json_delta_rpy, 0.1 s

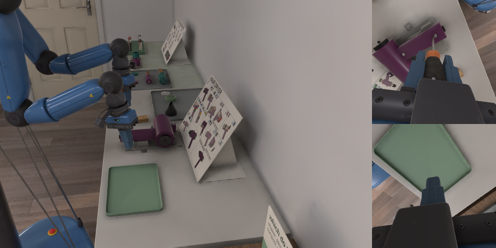R 341 -391 186, 14 -11 -98, 58 -80 17, 0. L 438 -135 212, -2 0 -100, -41 91 1, 30. Base. Camera -22 -1294 802, 48 73 -49, 84 -55 1

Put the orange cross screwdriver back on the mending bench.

{"left": {"grip": 0.00}}
